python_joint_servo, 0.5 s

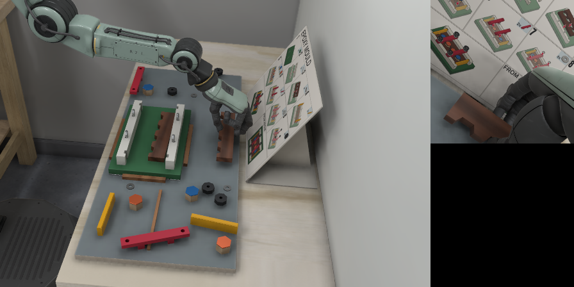R joints 7 30 57 3 -50 -4, 771 -59 57, 0 0 -100, 100 -7 0, 28, tips 20 33 149, 31 80 150, 8 80 150, -14 50 71. Torso joints 825. Base. Camera 681 -1146 892, 4 77 -64, 100 0 7
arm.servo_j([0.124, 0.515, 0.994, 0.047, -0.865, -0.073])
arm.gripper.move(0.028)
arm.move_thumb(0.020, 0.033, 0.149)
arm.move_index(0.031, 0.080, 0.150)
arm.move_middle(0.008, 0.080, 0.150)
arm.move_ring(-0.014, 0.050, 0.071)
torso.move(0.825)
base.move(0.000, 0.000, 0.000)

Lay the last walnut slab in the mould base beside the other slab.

arm.servo_j([0.197, 0.442, 1.349, 0.250, -1.187, -0.408])
arm.gripper.move(0.013)
arm.move_thumb(0.022, 0.056, 0.142)
arm.move_index(0.030, 0.068, 0.147)
arm.move_middle(0.007, 0.068, 0.146)
arm.move_ring(-0.014, 0.051, 0.068)
